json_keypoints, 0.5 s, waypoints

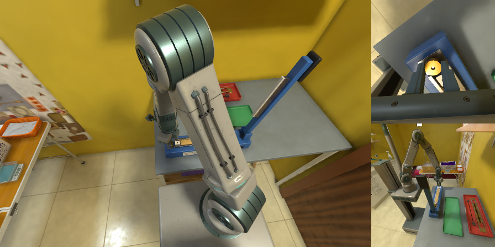R 379 159 89, 0 -1 -100, 88 -48 0, 25. Base. Head -8 54. Camera -4 139 760, 58 -8 -81, -14 -99 0
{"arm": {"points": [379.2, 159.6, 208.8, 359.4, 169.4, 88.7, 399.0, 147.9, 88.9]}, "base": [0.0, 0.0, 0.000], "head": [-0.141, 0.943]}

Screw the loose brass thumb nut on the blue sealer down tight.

{"arm": {"points": [378.9, 160.2, 208.6, 351.6, 156.7, 88.5, 407.1, 163.9, 88.7]}, "base": [0.1, 0.0, 0.000]}
